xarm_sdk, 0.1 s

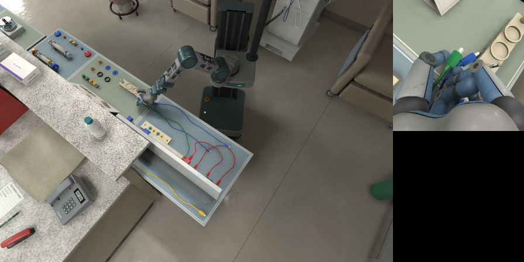R 376 -584 849, 4 -66 -75, -86 36 -36, 13, tips 0 -36 165, -17 0 125, 0 -4 145, 23 0 95. Base. Camera 1176 -28 2247, -40 -9 -91, -15 99 -3
arm.set_servo_cartesian([376.1, -583.8, 848.7, -154.6, -33.4, -127.4])
arm.set_gripper_position(68)
arm.move_thumb(0.0, -35.7, 164.9)
arm.move_index(-16.7, 0.0, 124.6)
arm.move_middle(0.0, -3.8, 144.9)
arm.move_ring(22.6, 0.0, 95.4)
base.move(0.0, 0.0, 0.0)

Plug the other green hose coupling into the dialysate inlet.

arm.set_servo_cartesian([378.7, -584.5, 847.2, -154.6, -33.4, -127.4])
arm.set_gripper_position(0)
arm.move_thumb(0.0, -17.8, 160.2)
arm.move_index(-20.2, 0.0, 120.5)
arm.move_middle(0.0, -19.8, 130.3)
arm.move_ring(23.4, 0.0, 98.9)
base.move(0.1, 0.0, 0.0)
